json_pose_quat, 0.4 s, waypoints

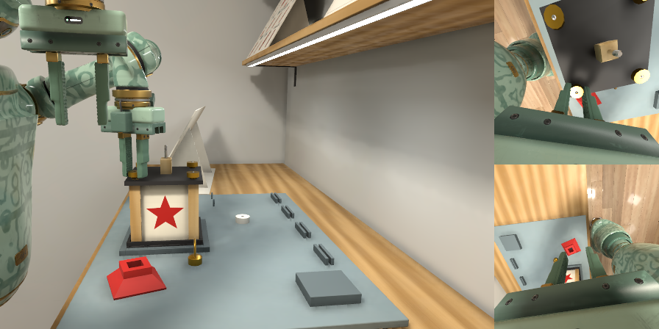R 363 -301 291, 0 0 -100, -99 -11 0, 35. L 391 -54 171, 0 0 -100, 88 -47 0, 22. Base. Camera 487 -805 322, 16 97 -18, 99 -16 2
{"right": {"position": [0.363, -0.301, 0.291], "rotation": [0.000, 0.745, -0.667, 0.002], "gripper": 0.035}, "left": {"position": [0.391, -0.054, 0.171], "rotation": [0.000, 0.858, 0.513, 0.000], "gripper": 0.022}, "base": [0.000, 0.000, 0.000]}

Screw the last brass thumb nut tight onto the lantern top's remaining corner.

{"left": {"rotation": [0.000, 0.996, 0.091, 0.000], "gripper": 0.000}}
